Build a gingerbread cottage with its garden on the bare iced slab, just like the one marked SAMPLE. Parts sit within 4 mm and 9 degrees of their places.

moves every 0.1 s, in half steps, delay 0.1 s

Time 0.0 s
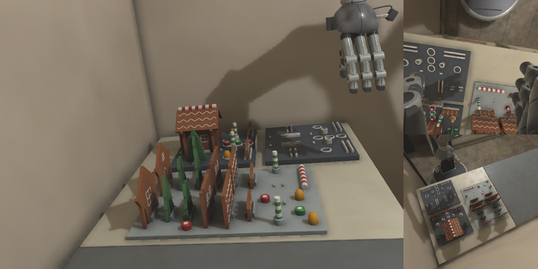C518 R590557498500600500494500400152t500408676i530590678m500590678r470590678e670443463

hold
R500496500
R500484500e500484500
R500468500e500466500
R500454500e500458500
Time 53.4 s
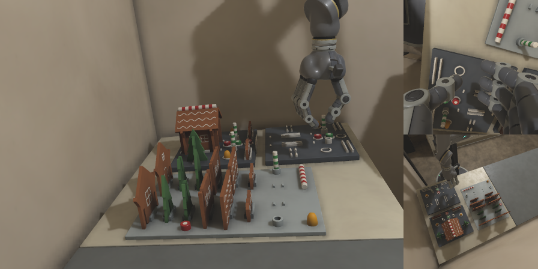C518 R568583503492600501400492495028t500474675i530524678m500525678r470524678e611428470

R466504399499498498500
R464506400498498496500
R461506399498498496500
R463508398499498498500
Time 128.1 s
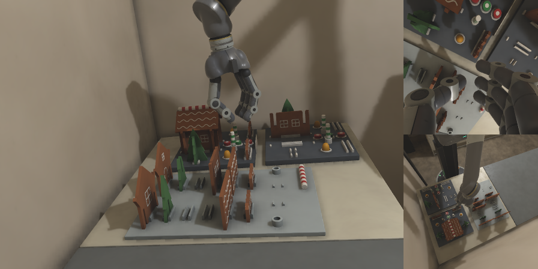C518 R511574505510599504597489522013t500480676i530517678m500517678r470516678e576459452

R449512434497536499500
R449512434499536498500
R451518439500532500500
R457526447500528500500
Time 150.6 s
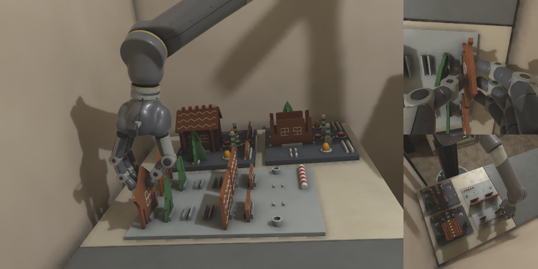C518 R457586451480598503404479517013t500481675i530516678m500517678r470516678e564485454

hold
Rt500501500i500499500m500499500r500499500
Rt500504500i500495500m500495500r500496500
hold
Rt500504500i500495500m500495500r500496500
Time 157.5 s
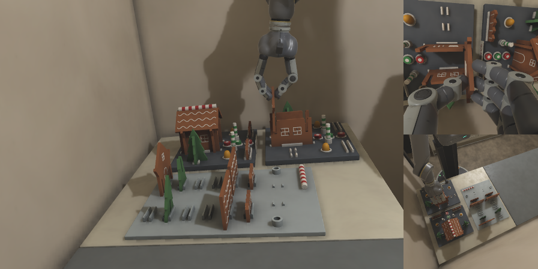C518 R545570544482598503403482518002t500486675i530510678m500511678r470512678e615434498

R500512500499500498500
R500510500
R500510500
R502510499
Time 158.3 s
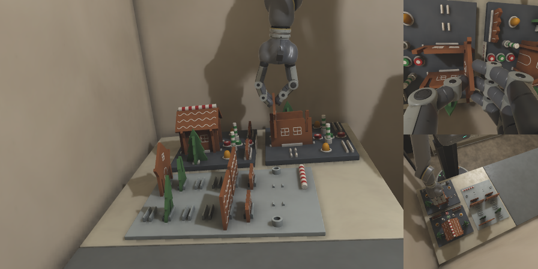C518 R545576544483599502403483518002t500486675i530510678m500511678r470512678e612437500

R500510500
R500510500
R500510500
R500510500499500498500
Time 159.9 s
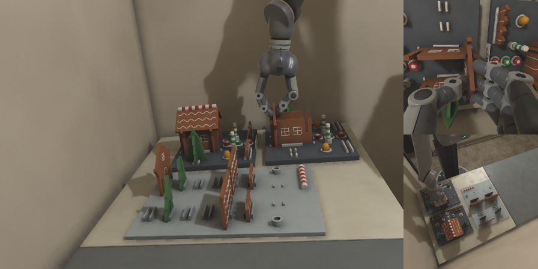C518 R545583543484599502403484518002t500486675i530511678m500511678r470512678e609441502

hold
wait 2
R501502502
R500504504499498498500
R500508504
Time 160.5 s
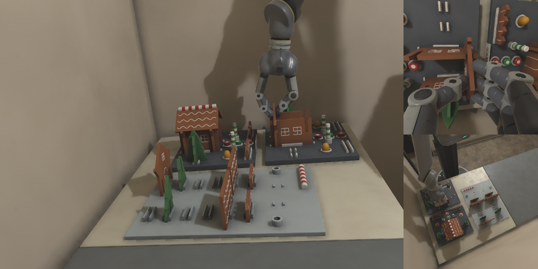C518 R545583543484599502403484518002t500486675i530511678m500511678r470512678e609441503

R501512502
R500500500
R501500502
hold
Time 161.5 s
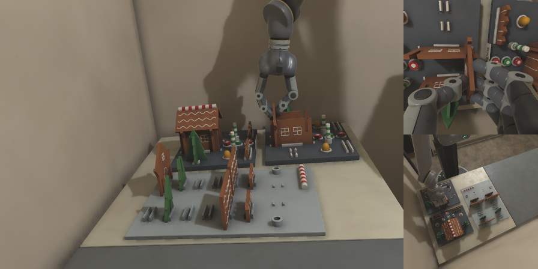C518 R545583544485599502403485518004t500485675i530512678m500512678r470513678e609441503

hold
Rt500507497m500494497
Rt500503499i500498499m500497499r500498499
R501500502t500499500i500501500m500501500r500501500
Rt500498500i500502500m500502500r500502500
Rt500497500i500503500m500503500r500503500
Rt500497500i500503500m500503500r500503500
hold
R500500500t500499500i500504500m500503500
Rt500499500i500503500
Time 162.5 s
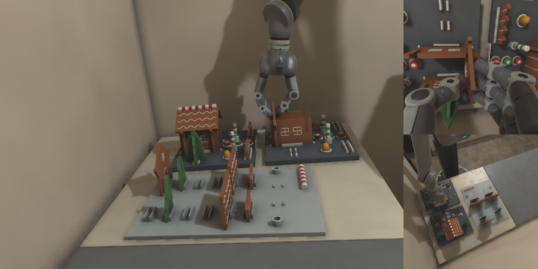C518 R545583544485599502403485518010t500482675i530515678m500516678r470516678e609441503

hold
hold
R500490500
R500476500
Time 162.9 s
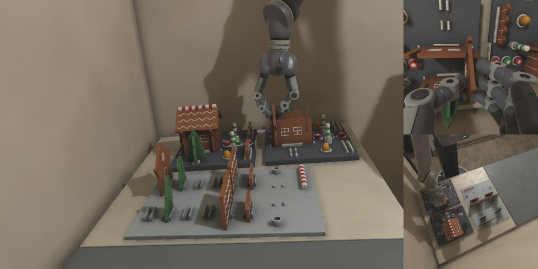C518 R545583544485599502403485518012t500481675i530517678m500517678r470516678e609441503

R498454496
R493434494
R474428482
R449434467
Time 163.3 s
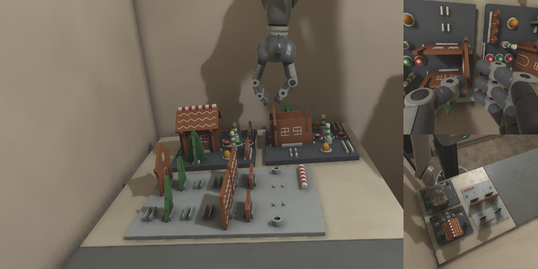C518 R543569542485599502403485518013t500481675i530517678m500517678r470516678e613435497

R428454455502500499500
R417478446501500502500
R411492443
R411496443501500502500
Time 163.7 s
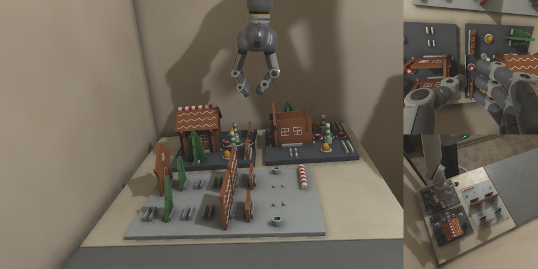C518 R525562530484599502403484518013t500481675i530517678m500517678r470516678e606436490

R411498443
R413498442501500502500
R414500444
R412502444502500504500
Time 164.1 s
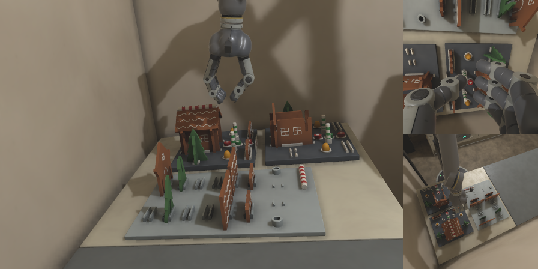C518 R508562519484599503403483518013t500481675i530517678m500517678r470516678e598440486

R411504443
R413506442500498504500
R414510444
R414512445
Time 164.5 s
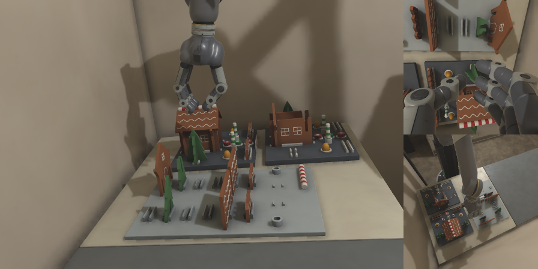C518 R488563506482598503403482517013t500481675i530517678m500517678r470516678e587449480

R414516444502500504500
R414516444
R423520450
R437528461
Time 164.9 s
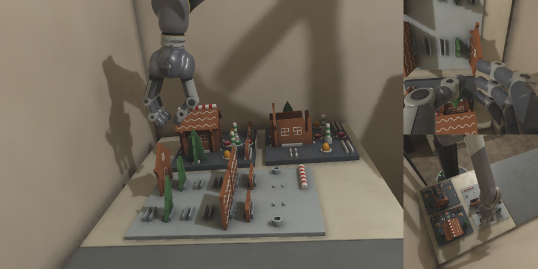C518 R468567492481598504403481517013t500481675i530517678m500517678r470516678e573467473

R463532478
R485530492500500504500
R498520501
hold
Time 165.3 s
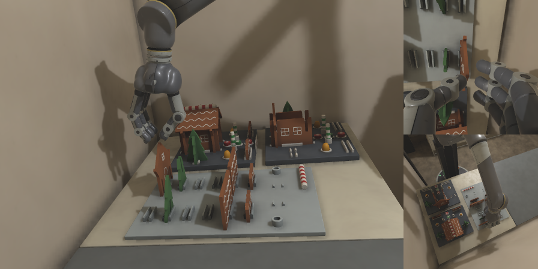C518 R463574489480598504404480517013t500481675i530517678m500517678r470516678e569474471

R501500502500500500500
hold
hold
R501516497
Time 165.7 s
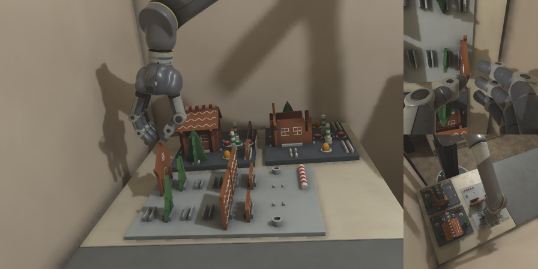C518 R463574489480598504404480517013t500481675i530517678m500517678r470516678e569474471

R503534496
R503546496
R502544499
R500536500
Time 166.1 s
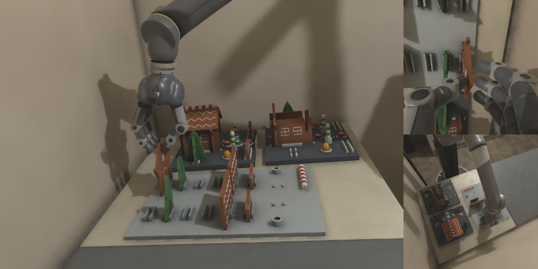C518 R463581488480598504404480517013t500481675i530517678m500517678r470516678e568476471

R500522500
R500512500
hold
hold
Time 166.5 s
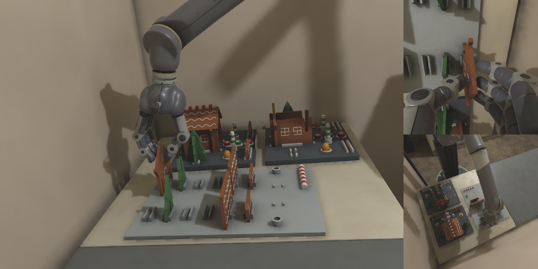C518 R463586488480598504404480517013t500481675i530517678m500517678r470516678e567479472

hold
Rt500504501i500494500m500494500r500495501
Rr500495501
Rr500495500
Rt500505500i500494500m500494500r500493500
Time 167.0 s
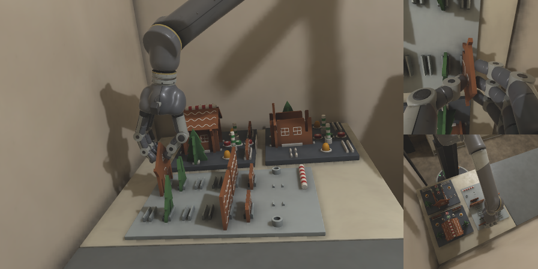C518 R463586488480598504404480517005t500484676i530512679m500513679r470513679e567479472

Rt500502499i500499499m500499499r500498499
Rt500505498i500497499m500497499r500497499
Rt500510496i500496498m500496498r500496498
Rt500512495i500494498m500494498r500494498
R500498500r500494497
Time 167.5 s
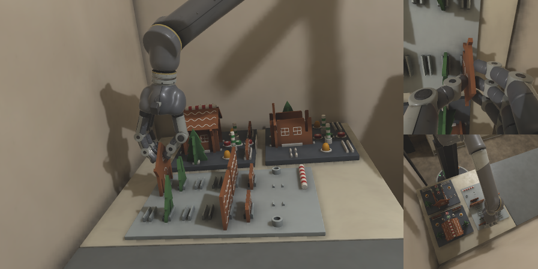C518 R463586488480598504404480517003t500485676i530511678m500511678r470511679e567479472

R500496500i500494497r500493497
R500490500t500511495
R500478500m500494498
R500464500
R500450500
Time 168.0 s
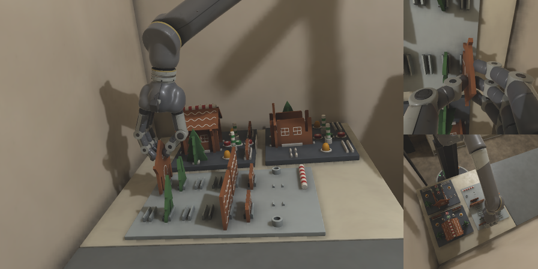C518 R463583488480598504404480517002t500485676i530511678m500511678r470511678e567478471

R508432503
R518414509
R540416519
R565436529500498500500
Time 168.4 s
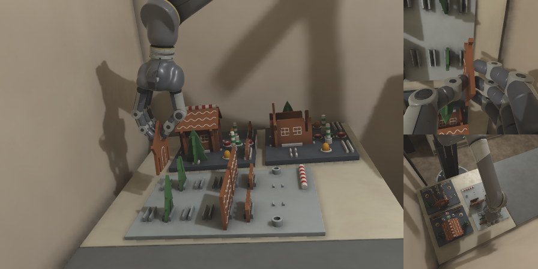C518 R466566490479598504404479517002t500485676i530511678m500511678r470511678e574464472

R582456539
R591468543
R591476543
R592480545
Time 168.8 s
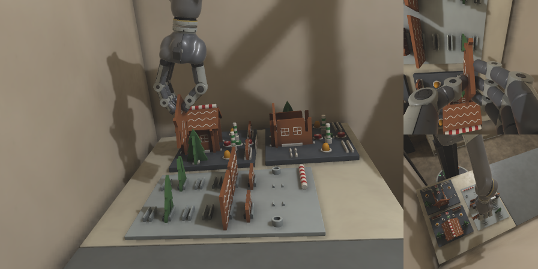C518 R481558497479598504404478516002t500485676i530511678m500511678r470511678e584450475

R594480544
R594480544
R594482544
R594484544
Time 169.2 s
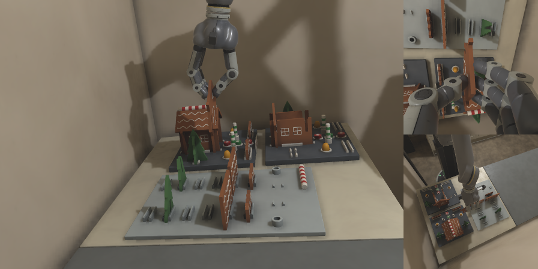C518 R505553509479598504404478516002t500485676i530511678m500511678r470511678e602435479

R594484544
R592484545499498498500
R594486544
R594488544
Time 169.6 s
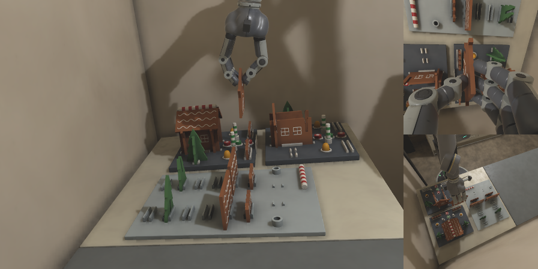C518 R523550518479598503404478515002t500485676i530511678m500511678r470511678e613428480

R594490544
R595492546
R595494546
R595494546
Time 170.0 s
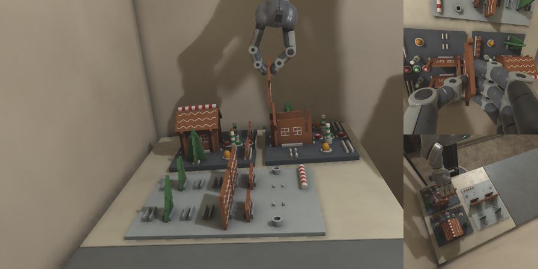C518 R544547528479598503404478515002t500485676i530511678m500511678r470511678e626423481

R591504543
R585522539
R563544530
R529562515
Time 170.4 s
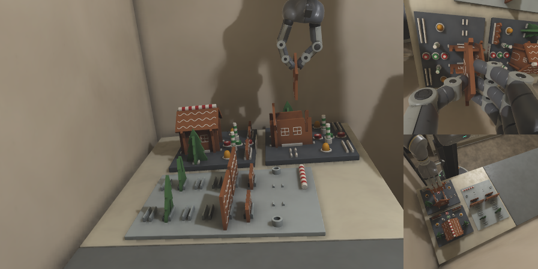C518 R566550539479598503404479515002t500485676i530511678m500511678r470511678e634421483

R506562504
R499546498
R500524500502500499500
hold
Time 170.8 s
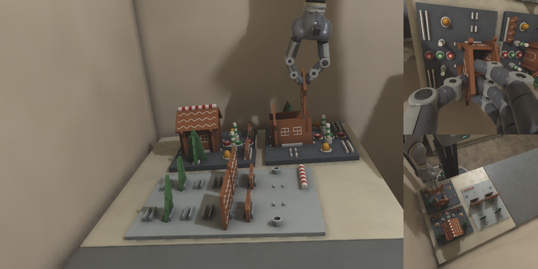C518 R568561540479598503403479515002t500485676i530511678m500511678r470511678e630423487

R500500500
hold
hold
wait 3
R498500501499500498500
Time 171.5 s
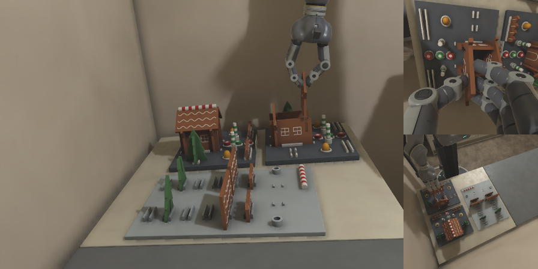C518 R568562540480598504403479515002t500485676i530511678m500511678r470511678e630424488

hold
hold
R499500498
R499500498499498498500
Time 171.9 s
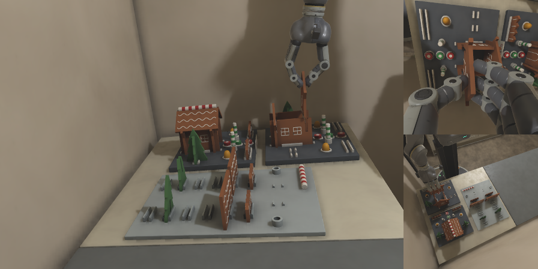C518 R568563540481598503403480515002t500485676i530511678m500511678r470511678e629424488

R498502501
R496504502500500496500
R499506498499500494500
R499508498
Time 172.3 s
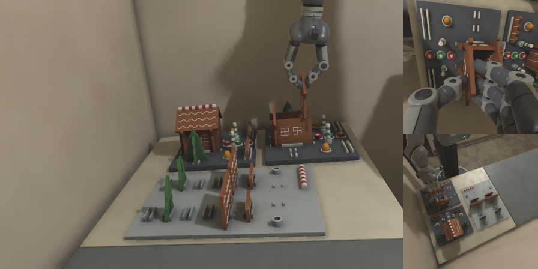C518 R567563540483599503403483514002t500485676i530511678m500511678r470511678e628425488

R500510500
R500512500
R500510500t500512495i500495499m500493497r500494498
R500510500
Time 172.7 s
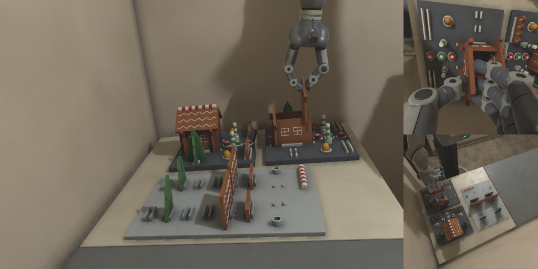C518 R567566540484599502402484514002t500485676i530511678m500511678r470511678e626426490

R500510500
R500512500
R500510500
R500510500
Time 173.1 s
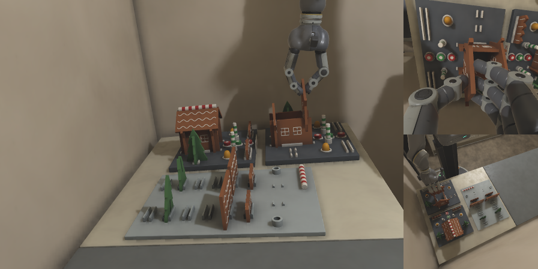C518 R567568540484599502402484514002t500485676i530511679m500511678r470510678e625427491

R500510500
R500510500
R500510500
R502512499
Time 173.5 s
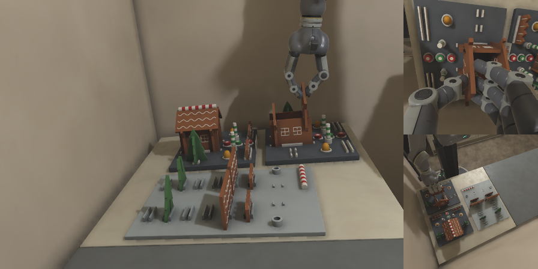C518 R567571540484599502402484514002t500485676i530511679m500511678r470510678e624428492

R502512499
R500510500
R500510500501500497500
R500510500
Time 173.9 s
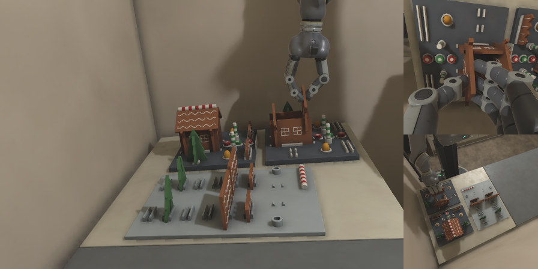C518 R567573540484599502402484514002t500485676i530511678m500511678r470510678e623429493

R499510498500500500500
R500510500
R500510500
R500510500
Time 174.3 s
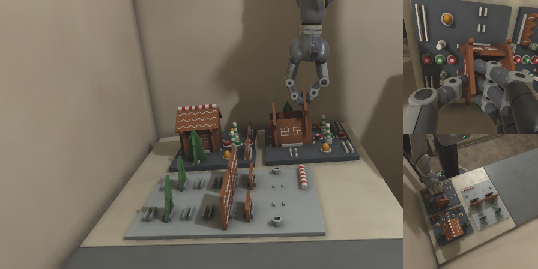C518 R567576540485599502402485514002t500485676i530511678m500511678r470511678e621430495

R500510500
R500510500
R500510500
R500510500
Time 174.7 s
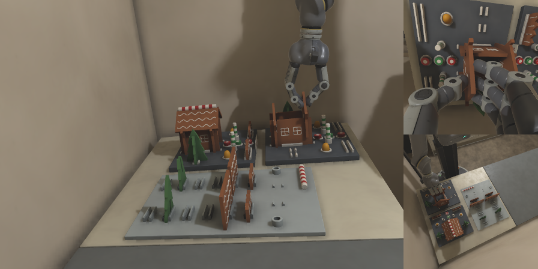C518 R567578540485599503402485514002t500485676i530511678m500511678r470511678e620431496

R500512500499500498500
R500512500
R500510500
R500510500
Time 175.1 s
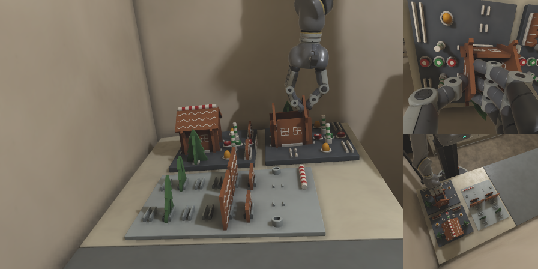C518 R567581540486599502402486514002t500485676i530511678m500511678r470511678e618432498

R502510499
R500510500i500494497r500495498
R500510500
R500510500
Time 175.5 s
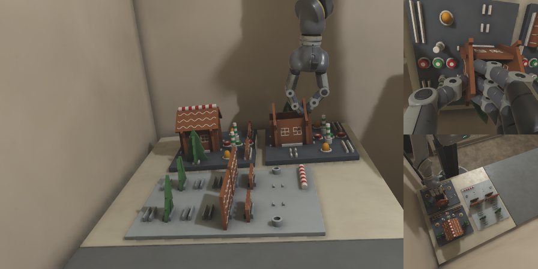C518 R567583540486599502402485514002t500485676i530511678m500511678r470511678e618433499

R500508500
R500504500
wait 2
Rt500508497i500496499m500496498r500497499
Rt500502500i500499500m500499500r500499500
Rt500499500i500501500m500501500r500501500
Rt500498500i500503500m500502500r500502500
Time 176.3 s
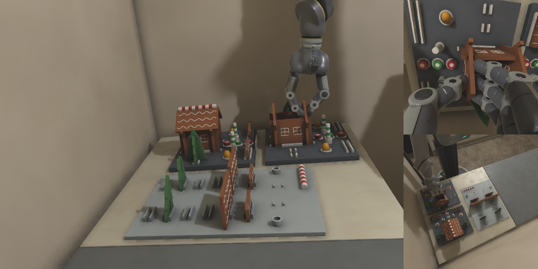C518 R567584540486599502402485514005t500484677i530512678m500512678r470512679e617434499

Rt500496500i500504500m500504500r500504500
Ri500504500m500504500r500504500
Rt500497500i500504500
Ri500504500
hold
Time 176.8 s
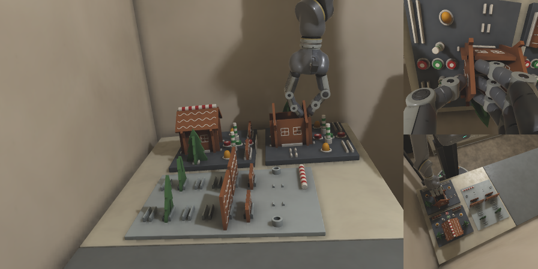C518 R567584540486599502402485514011t500481677i530515678m500516678r470515679e617434500

Ri500501500r500502499
Rt500500499
Rm500501499
R500496500
R500484500m500501500
